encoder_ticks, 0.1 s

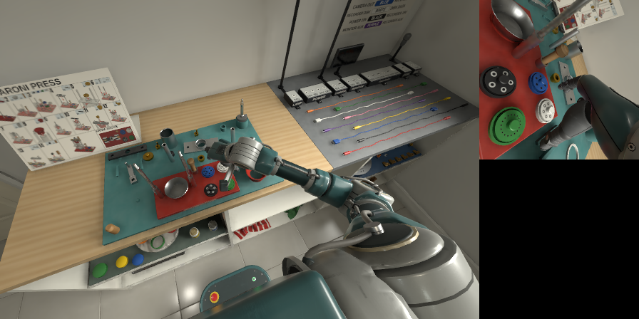R joints 21 41 -41 118 23 -64 7, 502 -107 60, 25 -19 -95, 75 65 7, 96, tips 15 -12 123, 24 104 125, 6 106 126, -10 40 66, -22 39 60. Torso joints 729. Base. Camera 119 -29 639, 53 -20 -83, -36 -93 0
2290,2519,1577,3396,2310,1315,2123,96,15,-12,123,24,104,125,6,106,126,-10,40,66,-22,39,60,729,0,0,2048

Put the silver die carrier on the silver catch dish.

2294,2516,1579,3392,2311,1311,2125,93,15,-4,124,24,100,125,6,101,125,-10,40,65,-21,39,60,729,0,0,2048
